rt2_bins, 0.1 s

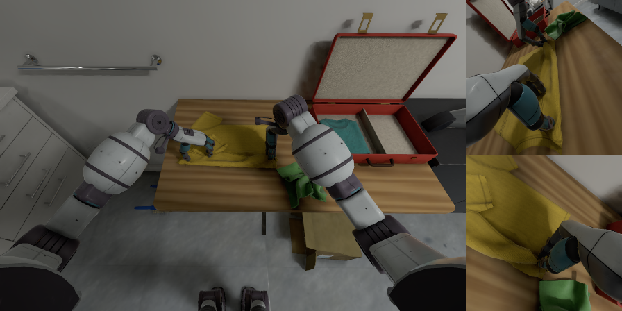R 584 -158 36, -44 2 -90, 89 -4 -45, 0, tips 21 48 154, 31 65 155, 6 61 154. L 584 151 25, 0 0 -100, -30 95 0, 69, tips 21 -13 154, 30 -103 155, 6 -103 155. Base. Head 0 56. Camera 111 0 728, 56 0 -83, 0 -100 0

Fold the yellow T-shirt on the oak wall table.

0 128 128 128 128 128 128 255 128 128 128 128 128 128 128 128 128 128 128 128 128 128 128 107 128 128 128 128 128 128 128 128 128 128 128 128 128 128
